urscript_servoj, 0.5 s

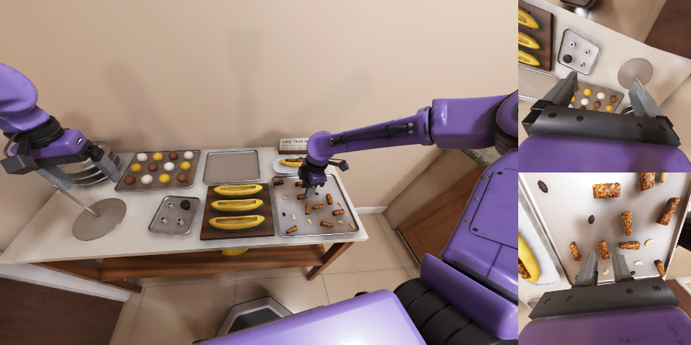R joints 145 36 17 113 -38 -60 -33, 464 -276 66, 0 0 -100, -99 11 0, 29. L joints 168 16 0 98 7 -84 27, 480 320 265, 0 0 -100, 0 100 0, 94. Torso joints 677. Base. Camera 127 -17 591, 65 -15 -75, -22 -98 0
servoj([2.5392, 0.6332, 0.2908, 1.9731, -0.6660, -1.0416, -0.5769]) # right
rq_move(176) # right
servoj([2.9403, 0.2869, 0.0081, 1.7172, 0.1199, -1.4597, 0.4726]) # left
rq_move(0) # left
set_torso([0.677])
set_base([0.000, 0.000, 0.0000])

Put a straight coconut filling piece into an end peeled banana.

servoj([2.4668, 0.6356, 0.3221, 1.9556, -0.7239, -1.0071, -0.6294]) # right
servoj([2.9388, 0.2874, 0.0081, 1.7161, 0.1203, -1.4603, 0.4724]) # left
set_base([0.000, 0.000, -0.0001])
